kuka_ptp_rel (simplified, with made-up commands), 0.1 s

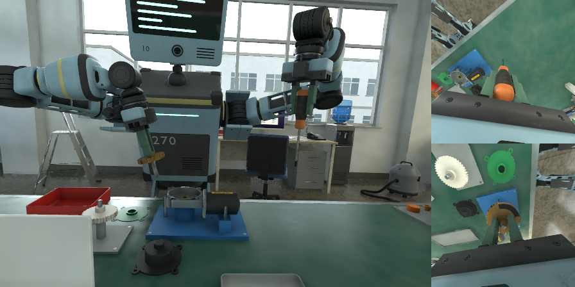R joints 129 33 -83 123 -77 79 2, 383 -45 199, 0 29 -96, -100 1 0, 21. L joints 151 64 -89 104 113 -115 -1, 430 361 330, -1 -1 -100, 72 69 -1, 29. Torso joints 376. Base. Camera 995 108 318, -99 5 -15, 5 100 4

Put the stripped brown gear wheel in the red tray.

R: PTP_REL {A1 -2.73, A2 7.20, A3 1.93, A4 2.89, A5 1.31, A6 -2.25, A7 -4.70}
R: GRIP(0.0)
L: GRIP(0.4)
